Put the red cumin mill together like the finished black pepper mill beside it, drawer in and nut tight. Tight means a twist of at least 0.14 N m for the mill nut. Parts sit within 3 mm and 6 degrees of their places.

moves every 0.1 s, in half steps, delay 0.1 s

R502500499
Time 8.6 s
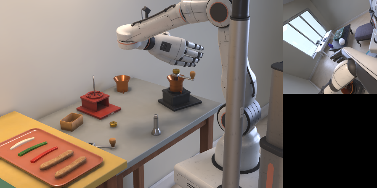C523 R539645715532529590589525461136t521485675i530648677m506649678r482650673l460647646e565586613

Ri499500500m500498500
Ri497500500m500473498r500485502l500497502
Ri494500500m501437479r501441491l502469509
Ri493500499m502424446r502417458l509424494
Rm503447440r503432425l510415454
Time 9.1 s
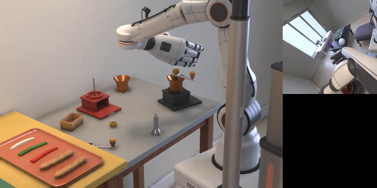C523 R539645715532529590589525461126t521485675i527648677m506615673r482624674l461637651e565586613

R503498501m502479459r502471436l506448436
Rr501495468l501487452
Rm500499491l500501482
Ri500501500m500500493r501500497l501502492
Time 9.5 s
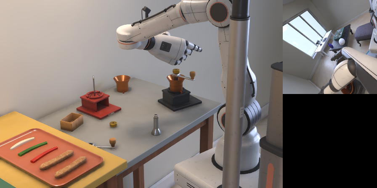C523 R539645715532529590589525461097t521484675i522643678m509562612r485557597l469554593e565586613

R496504493496498500500t500506501i500496500
R487512482491496501500t500511501i500490500
R481516472487492501500t500514501i500488500
R476518465482490502500t500513500i500489500
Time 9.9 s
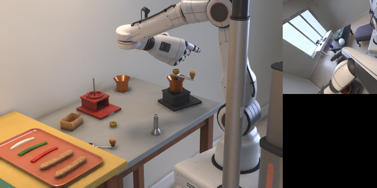C523 R537647713530532590589524461087t522491676i522637678m509562605r486557594l470556585e565586613

R474514462479490501500t500512500i500488500
R473512460479490501500t500512500i500488500
R475510459481488500500t500513500i500489500
R477506458481488500500t500512500i500488494
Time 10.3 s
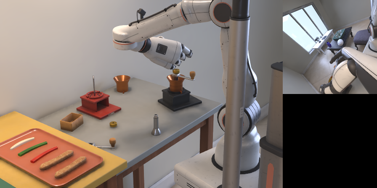C523 R531650706524543587591520465066t522505677i522623678m509562605r486557594l470556585e567586610

R477504458479490501500t500509498i500488487
R478502457478488499500t500509493i501488480
R480502456478488499500t500510485i501490485
R479502454479488501500t501508485i502491493
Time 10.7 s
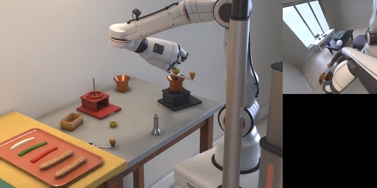C523 R525653695516557581595513471040t522522674i522604664m509562605r486557594l470556585e570585608

R479502454481488500500t500503491i501497498
R482502452481488500500t501505492i500497499
R484506454481488500500
R485508453480488498500
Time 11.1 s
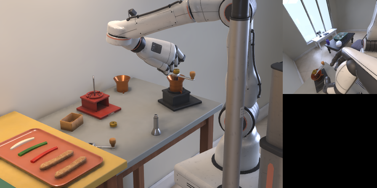C523 R520654684510568573597509479027t522531659i524596656m509562605r486557594l470556585e573585605

R487512452480488498500t501502499i500499500
R486516450480490498500t500502500
R488520449480488498500t500502500
R490524450480488498500t500502500
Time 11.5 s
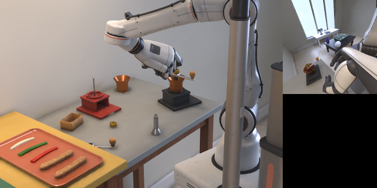C523 R516657673505578563599505486023t524535655i524595656m509562605r486557594l470556585e575585604

R493530450481488500500t501504499i501497499m500500499r500500499l500500499
R492534453481488500500t501503500i500499500m500500501r499500500l500499500
R493536455483490499500t500503499i500497499m500500499r500500499l500500499
R496542455483490499500t500500501i499501500m500500501r500500501l501500500
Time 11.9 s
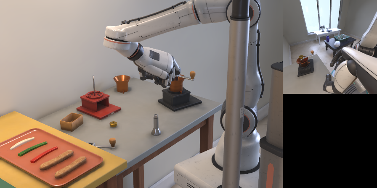C523 R513664661501585552600502495018t524538654i525594656m509562605r486557593l470556584e576585604

R497544457483490499500
R499544461484490500500
R499546463486490499500i500501501
R500550465486490499500
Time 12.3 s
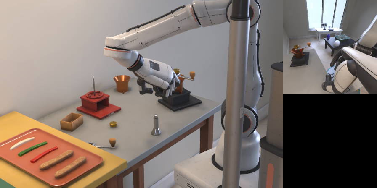C523 R512674651498591542600501502018t524538655i524595656m509562605r486557594l470556584e576585604

R499548468487492498500t500500499
R501544471488494500500
R503528482491496501500
R503512493
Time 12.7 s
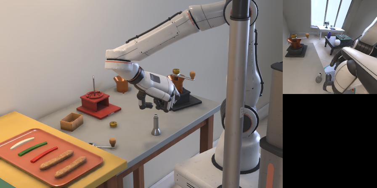C523 R511685643498594535600500508019t524538654i524595657m509562606r486557594l470556584e574585604

hold
hold
hold
hold
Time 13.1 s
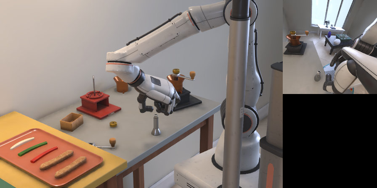C523 R511687642497595533600500509019t524539654i524595657m509562606r486557594l470556584e574585604

hold
hold
R503498501
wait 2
R500502504t500499501
R497514514t499496500i499503499
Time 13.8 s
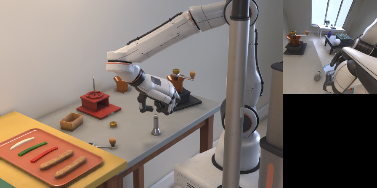C523 R511687642497595532600500509019t524539654i524595657m509562606r486557594l470556584e574585604

R492528526
R491542531t500497500
R491550531i500501500
R495546526
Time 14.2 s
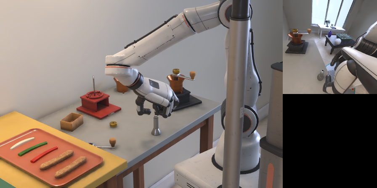C523 R510693647497595532600500509024t523535654i524598656m509562606r486557594l470556584e569585605

R498538524499498503500
R501526521
R500516516
R501508509
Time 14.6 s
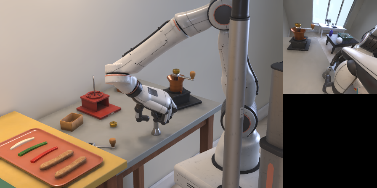C523 R508702652497595532600500509025t524534655i524599656m509562606r486557594l470556584e563586607

hold
hold
hold
R503500501t501507500i501495501
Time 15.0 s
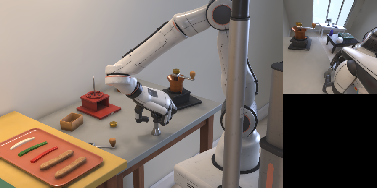C523 R508703653496595532600501510025t524534655i524599656m509562606r486557594l470556584e562586607

hold
R503500501i500495500
Ri500495500
Ri500495500
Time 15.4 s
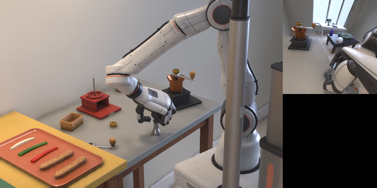C523 R509703653496595532600501510015t525541655i524593657m509562606r486557594l470556584e562586607

Rt500501500i501495500
Rt500503500i501494500
Rt500503500i501494500
Rt500504500i500499500
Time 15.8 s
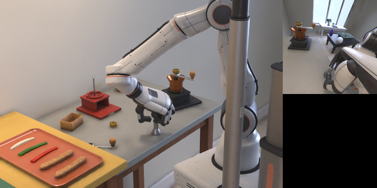C523 R509703653496595532600501510011t525542655i525588657m509561605r486557594l470556584e562586607

Rt500504500
hold
Rt500504500
Rt500504500i500500499
hold
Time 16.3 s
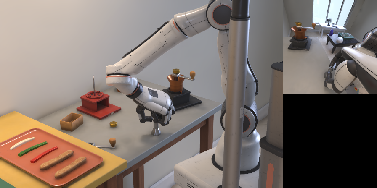C523 R509703653496595532600501510006t525547655i525588657m509562606r486557594l470556584e562586607

Rt500503499
Rt500500499i500496499m500500499r500500499
Rt500504497i501492497m500500496r500500496l500500497
Rt501508495i502489495m500499495l500500496
Rt501509496m500500495r500500496l501500496
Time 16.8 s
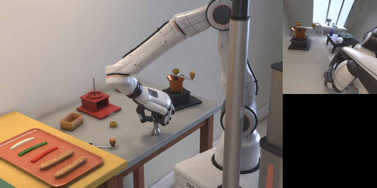C523 R508703653496595532600501510003t525550655i525587657m509562605r486557593l470556584e562586607

Rt501510496i501491496m500500495r500500496l501501496
Rm500500496r500500496
Ri501490496m500500496r500501496l500501497
Ri502489495m500500496r499501496l500501497
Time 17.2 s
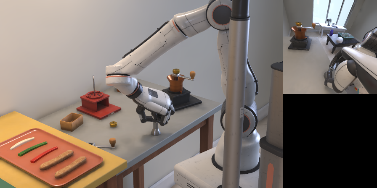C523 R508703653496595532600501510001t524551654i525585656m509561597r486557587l470556578e562586607

Rt501511495m500500496r499501496l500501497
R503494501m500500496r499501496l500501497
R501470502m500501497l500501497
R496440505
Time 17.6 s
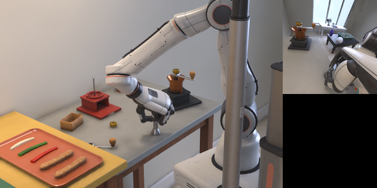C523 R509703653496595532600501510001t524551654i525585656m509561592r486558582l469558574e562586607

R488414512500494500500t502511495m500502498r500502499l500501499
R480402521499488498500
R473402528499484498500
R466402532500484500500r500502499
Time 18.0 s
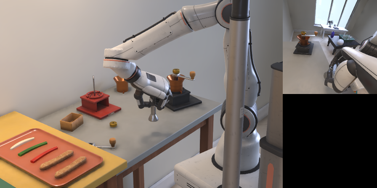C523 R506686656495595531599501514002t524551654i525585656m509564589r486559580l469559573e569585606

R461404536502484499500
R457408540502482499500
R453414545502482499500
R449420550503484501500
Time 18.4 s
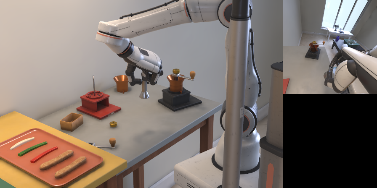C523 R499668662492595529597500525002t524551654i525585656m509564589r486561580l469559572e570585606

R443426556503482501500
R439436561503482501500
R432452565503482501500
R427466568503482501500
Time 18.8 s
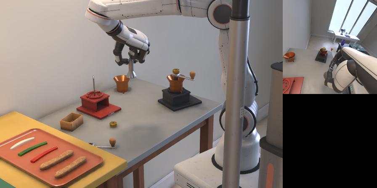C523 R485649675489595528592500539002t525551654i525585656m509564589r486561580l469559572e562586608

R426486571504482502500
R423504573502482503500
R424522572502480503500
R428532570505480504500
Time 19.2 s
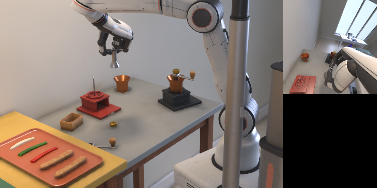C523 R468646690486596526586499550002t525551654i525585656m509564589r486561580l469559572e547591615

R432542565505482504500
R433546562505484504500
R440546555503488505500
R452538544
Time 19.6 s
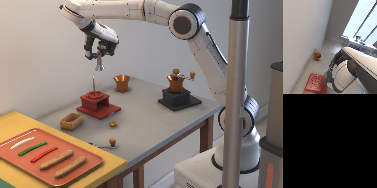C523 R454654703483595525580498560002t525551654i525585656m509564589r486561580l469559572e534599623

R473522526
hold
hold
R502496499
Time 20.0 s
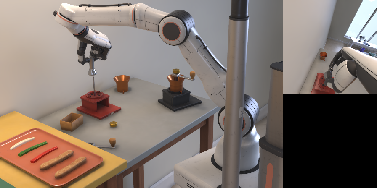C523 R445661711481595525578499562002t525551654i525585656m509564589r486561580l469559572e528604626

hold
R503500501
R505506501500500500500
R508514505501500497500
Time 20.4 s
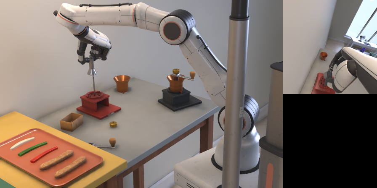C523 R445661711480595526578499563002t525551654i525585656m509564589r486561580l469559572e529603626

R505518504
R503524501
R503542498
R503562498
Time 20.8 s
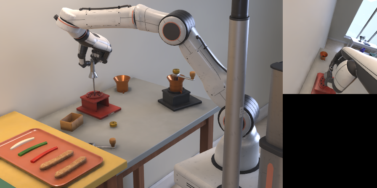C523 R445666711482595526578498563002t525551654i525585656m509564589r486561580l469559572e528604626

R503572501
R503572501
R503556501
R503538501
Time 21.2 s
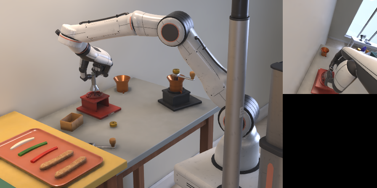C523 R445681711482595526578498563002t524551654i525585656m509564589r486561580l469559572e527605627

R503516501
hold
hold
R503500501t502511496
Rt502506500i500496504m500500501
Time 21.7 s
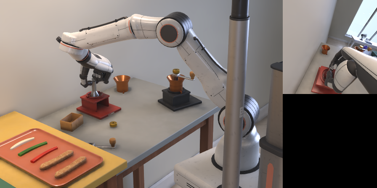C523 R445687711481595526578498563002t524551654i525585656m509564589r486561580l469559572e526606627

Rt501491515i497518519m500499505r500499502
Rt497459524i494547522m500499508r500498506l501498503
Rt495444519i497554513m500500508r500495507l501498504
Rt499449505i500541499m500500509r500498506l501498506
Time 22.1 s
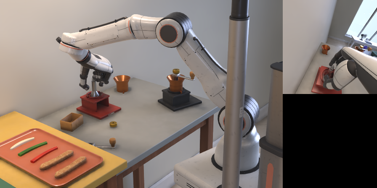C523 R445687712481595526578498563027t524537671i521608677m509563594r486560582l469559573e526606628

Rt500471497m500500508l501498509
Ri501506498m500499506r500500503
Rr500500503l501499504
Rr500500503l500500502
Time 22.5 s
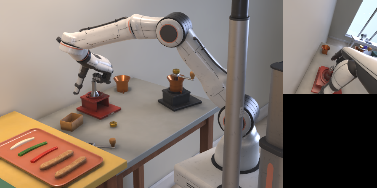C523 R445687712481595526578498563097t522485675i521645677m509562605r486557589l470555584e526606628

R505494497t500503501i500497501r500500504l500500501
R511478487t500509501i500492500
R521460480t500514501i500489500
R537444491500496500500t500513500i500490499
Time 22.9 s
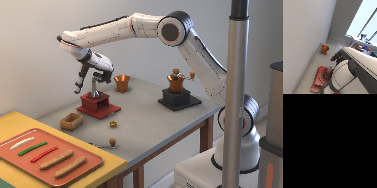C523 R447684710481595526578498563087t522491677i522637679m509562605r486557594l470555585e527605627

R549438512500492500500t500511500i500490500
R558436537498486501500t500512500i500487500
R565440556498478501500t500513500i500488500
R570452572499474503500i500495500
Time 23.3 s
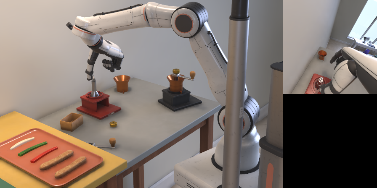C523 R457671714479595524572499569063t522508677i522622678m509562605r486557594l470555585e538597624

R570468579500476504500t500504500i500498500
R566492586503476505500t500499500i500498500
R565512587503474505500t499504500i500492500m500500498r500500499l500500498
R561534585503474505500t499502500i499499500m499500500r499500500l501500500
